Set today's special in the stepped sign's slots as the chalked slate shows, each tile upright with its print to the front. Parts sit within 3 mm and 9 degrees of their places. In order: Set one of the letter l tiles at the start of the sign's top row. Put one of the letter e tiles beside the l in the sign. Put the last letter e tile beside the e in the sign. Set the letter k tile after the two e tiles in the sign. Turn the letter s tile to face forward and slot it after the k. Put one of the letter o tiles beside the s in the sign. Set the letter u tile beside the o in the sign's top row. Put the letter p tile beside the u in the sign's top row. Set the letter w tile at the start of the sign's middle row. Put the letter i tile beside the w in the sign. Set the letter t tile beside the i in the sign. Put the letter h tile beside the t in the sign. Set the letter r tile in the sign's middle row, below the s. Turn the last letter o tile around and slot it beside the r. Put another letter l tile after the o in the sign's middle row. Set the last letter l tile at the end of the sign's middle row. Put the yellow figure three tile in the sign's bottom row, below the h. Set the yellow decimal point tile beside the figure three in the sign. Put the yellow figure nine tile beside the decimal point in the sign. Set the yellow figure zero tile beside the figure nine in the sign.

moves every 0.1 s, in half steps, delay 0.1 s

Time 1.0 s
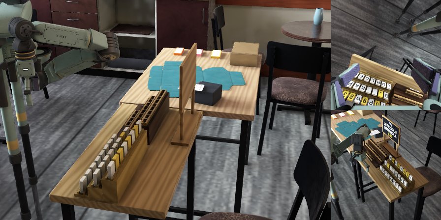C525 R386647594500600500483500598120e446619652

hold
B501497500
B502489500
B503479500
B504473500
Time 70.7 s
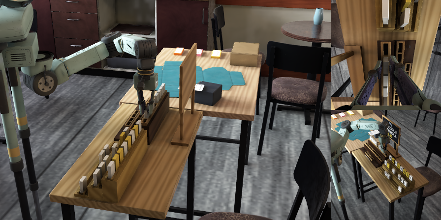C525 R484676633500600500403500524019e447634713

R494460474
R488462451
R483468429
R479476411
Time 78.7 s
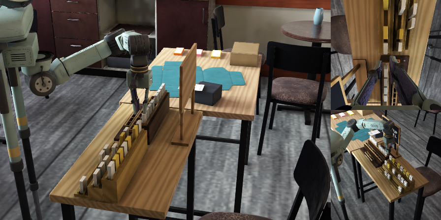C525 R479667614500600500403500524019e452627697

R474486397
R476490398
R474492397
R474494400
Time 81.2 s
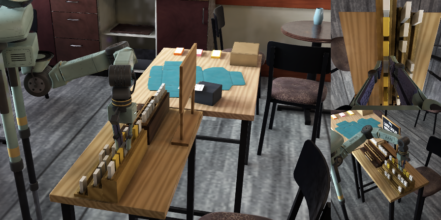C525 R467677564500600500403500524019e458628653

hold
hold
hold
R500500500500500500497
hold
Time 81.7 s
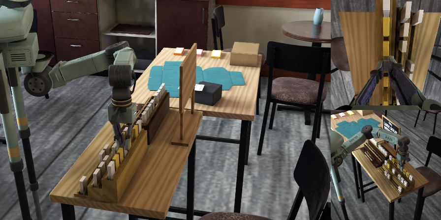C525 R467677564500600500403500524012e458628653

hold
R500488500
R500476500
R500460500
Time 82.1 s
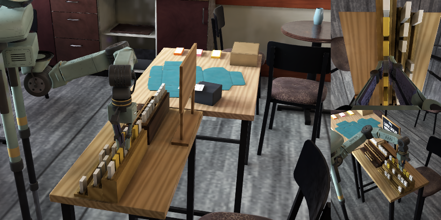C525 R467676564500600500403500524012e458628653

R500446503
R501434517
R505430537
R512450568
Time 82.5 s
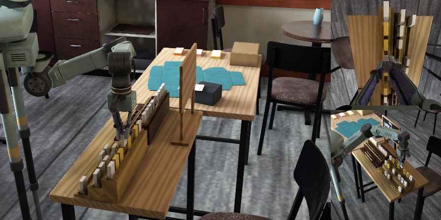C525 R467664566500600500403500524012e456623654

R517474593
R519494604
R518506610
R515512607e495520600
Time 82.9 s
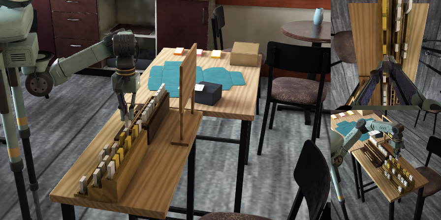C525 R471657584501600500403501524012e455620670

R515514607
R517516605
R518516607
R518514607
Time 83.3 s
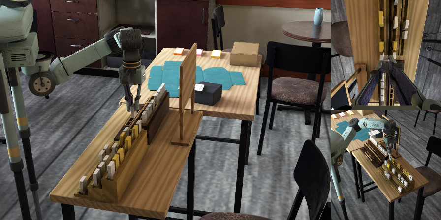C525 R474660608501600500403501524012e453624692

R517514605
R515514607e455508584
R517514605e446494579
R517512608e445502574
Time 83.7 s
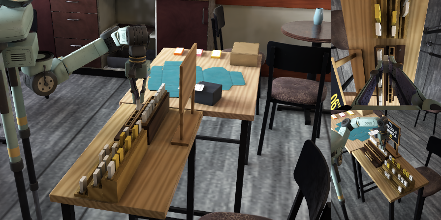C525 R477663631500600499403500524012e445628712

R517514605
R518514607e444508561
R518514607e435490556
R515512607
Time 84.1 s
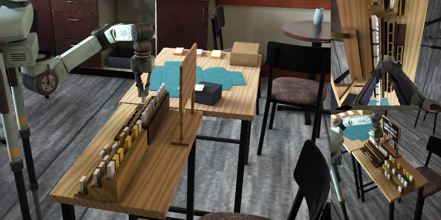C525 R481666655500600500403500524012e433629727

R517512605
R518516607e447506539
R517518605e444492533
R515518599e455500527
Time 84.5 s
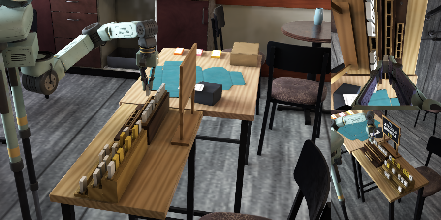C525 R484669675500600499403500524012e420631737

R514524587
R512532571
R508534548
R503532523
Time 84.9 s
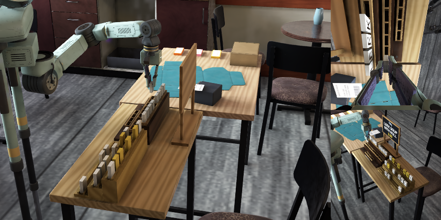C525 R488675697500600499403500524012e412633743

R501528507
R500518500
R502512499
hold
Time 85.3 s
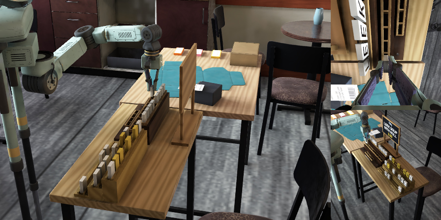C525 R488681700500600500403500524012e411636744

R499502498
hold
hold
R500504500
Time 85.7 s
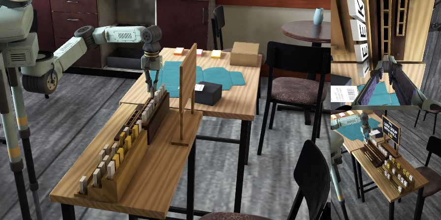C525 R488681700500600500403500524012e411637744

R500508500
R500514500
R500518500
R500516500
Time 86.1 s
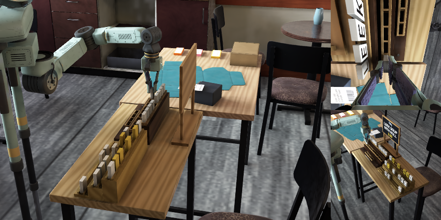C525 R488683700500600500403500524012e411637744

R501512502
hold
R500502500
hold
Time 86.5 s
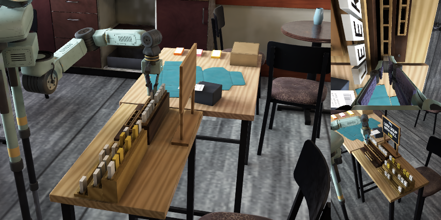C525 R488686700500600500403500524012e411639745

hold
R500500500500500500507
hold
hold
hold
